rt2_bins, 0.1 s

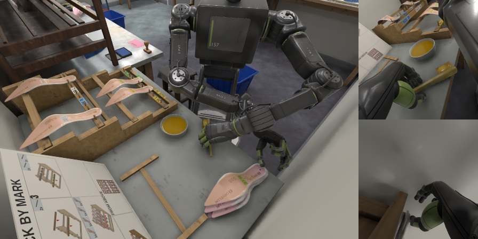R 573 219 832, 96 -2 -27, 4 100 9, 40, tips 15 19 124, 24 74 125, 7 74 125, -10 40 66, -22 39 60. L 502 4 817, -15 -13 -98, -20 98 -10, 24, tips 15 -27 125, 21 -67 126, 4 -67 125, -13 -67 122, -27 -70 110. Base. Camera 924 -16 1387, -65 -16 -75, -23 97 -1

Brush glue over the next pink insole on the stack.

0 128 128 128 128 128 128 150 128 129 129 128 128 128 128 128 128 128 128 128 128 128 128 127 128 129 128 128 128 187 128 128 128 128 128 128 128 128 128 128 128 128 128 128 128 128 128 128
